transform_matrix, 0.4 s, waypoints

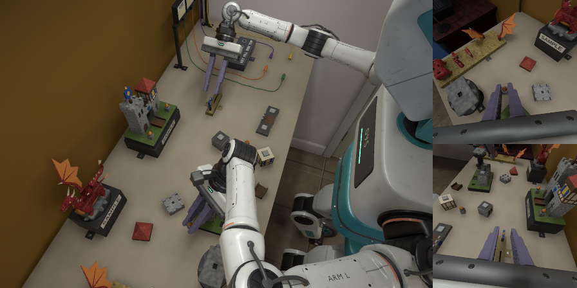R 591 -225 951, 3 72 -70, 100 -4 1, 29. L 489 243 946, 33 47 -82, 82 -57 0, 15. Base. Camera 349 447 1715, 17 -51 -84, -95 -31 0
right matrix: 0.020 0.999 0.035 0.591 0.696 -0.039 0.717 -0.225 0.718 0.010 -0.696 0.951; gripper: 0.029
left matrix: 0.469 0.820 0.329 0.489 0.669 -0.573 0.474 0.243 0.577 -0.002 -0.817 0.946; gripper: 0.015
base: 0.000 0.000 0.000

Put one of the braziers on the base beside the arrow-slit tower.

right matrix: 0.020 0.999 0.035 0.591 0.696 -0.039 0.716 -0.225 0.717 0.010 -0.697 0.951
left matrix: 0.713 0.491 0.500 0.451 0.400 -0.871 0.285 0.159 0.575 -0.003 -0.818 0.978; gripper: 0.000
